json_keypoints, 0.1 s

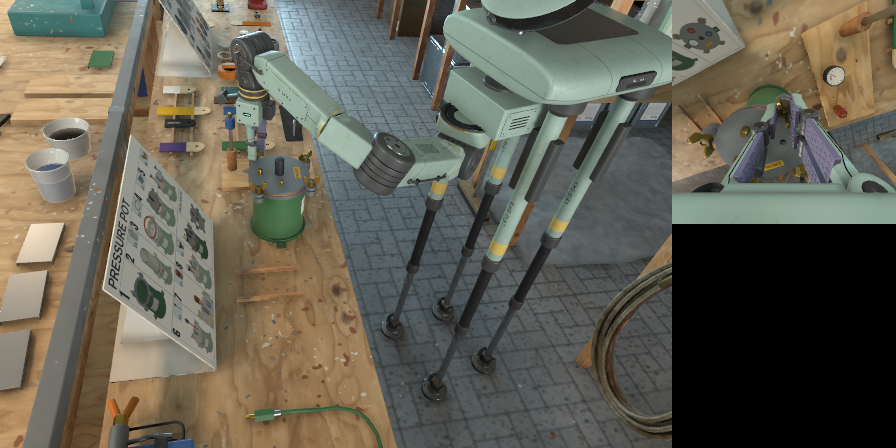R 690 -188 183, 0 0 -100, -64 -77 0, 15. Base. Camera 1034 755 879, -40 -62 -67, -88 46 10
{"arm": {"points": [690.3, -188.3, 303.5, 701.3, -174.7, 183.5, 678.8, -201.7, 183.5]}, "base": [0.0, 0.0, 0.000]}

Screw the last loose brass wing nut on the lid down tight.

{"arm": {"points": [690.4, -188.1, 304.5, 696.6, -180.5, 184.5, 683.4, -195.5, 184.5]}}
